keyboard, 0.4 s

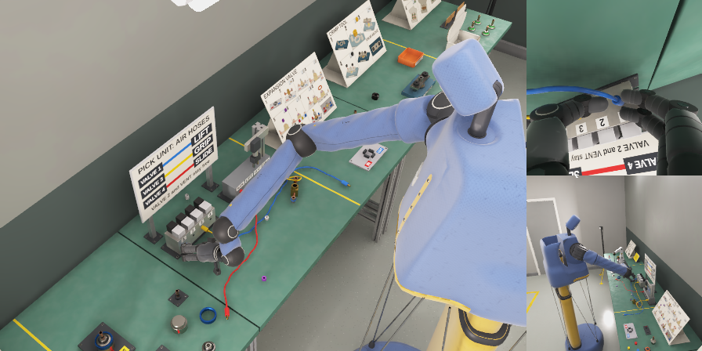R -262 1654 1254, -61 57 55, -78 -32 -53, 17, tips 0 -21 158, 15 18 160, -15 19 160. Camera 1699, 0 71 70, 100 0 0

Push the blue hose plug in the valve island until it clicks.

> a1 f3 w3 x13 thumb 0 6 0 index 0 -8 0 middle 0 -8 0
